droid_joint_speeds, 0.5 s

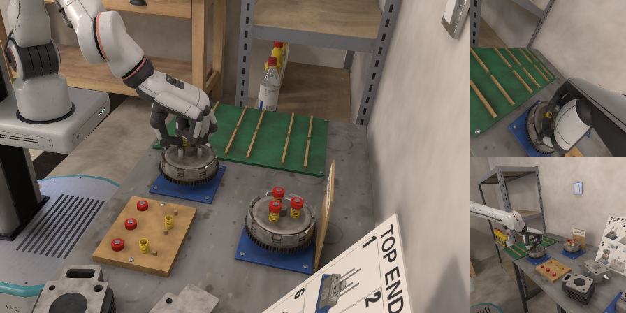R joints 41 15 98 28 59 -98, 593 -287 874, 6 0 -100, 96 28 6, 3, tips 25 48 155, 26 81 157, 9 64 89, -14 61 80, -31 59 72. Torso joints 335. Camera 804 -1033 1374, -12 82 -56, 98 17 5

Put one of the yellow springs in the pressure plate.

[0.00, 0.00, 0.00, 0.00, 0.00, 0.00, 0.94, -0.001, -0.013, 0.002, -0.001, 0.013, 0.003, 0.000, 0.000, 0.000, 0.000, 0.000, 0.000, 0.000, 0.000, 0.000, 0.000]
